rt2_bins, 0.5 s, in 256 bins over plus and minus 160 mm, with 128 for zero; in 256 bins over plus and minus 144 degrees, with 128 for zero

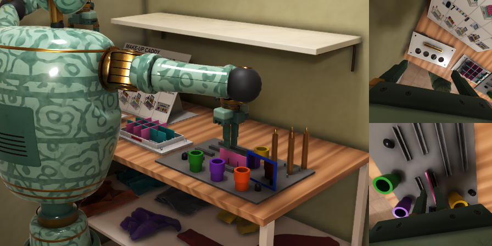R 366 -415 85, 0 1 -100, 92 -39 0, 20. L 575 312 320, 0 0 -100, 0 -100 0, 110. Base. Camera -1055 -1008 685, 83 44 -33, 47 -88 -1

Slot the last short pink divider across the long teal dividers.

0 125 118 128 128 128 131 208 128 128 128 128 128 128 0 128 128 128
